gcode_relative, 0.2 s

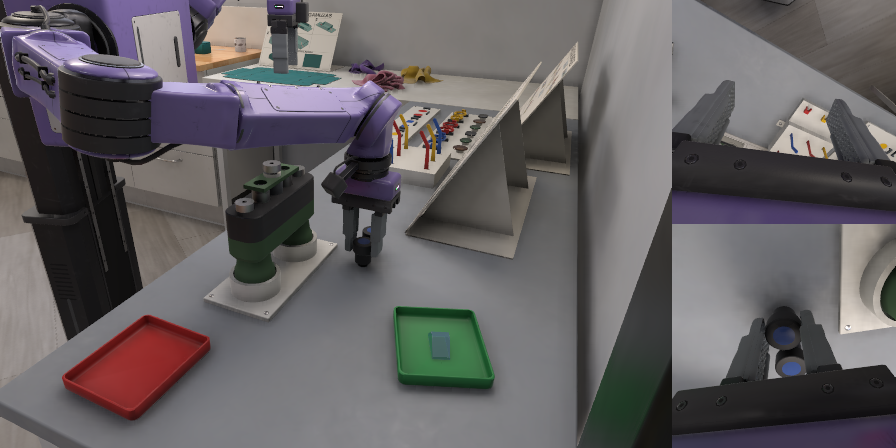R 529 -238 889, 0 0 -100, -95 32 0, 34. L 345 98 1113, 0 0 -100, 0 100 0, 94. Base. Camera 546 -909 1269, -8 89 -46, 99 10 2

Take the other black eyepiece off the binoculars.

T1 G91 G1 X0.0 Y0.0 Z0.0 A0.0 B0.0 C0.0 S51.5
